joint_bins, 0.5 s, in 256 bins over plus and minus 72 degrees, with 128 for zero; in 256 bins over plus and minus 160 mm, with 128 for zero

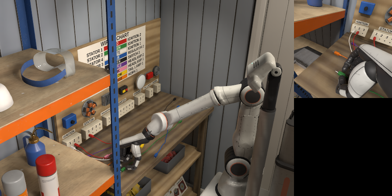R joints -23 -8 131 31 21 -13, 499 286 6, -7 42 -91, 99 16 0, 5, tips 25 48 155, 26 86 157, 9 62 106, -14 57 94, -30 55 85. Torso joints 277. Base. Camera -291 1284 1011, 50 -74 -45, -83 -56 1

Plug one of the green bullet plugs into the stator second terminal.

128 129 129 133 126 124 9 128 128 128 128 128 128 128 128 128 128 128 128 128 128 128 128 128 128 128
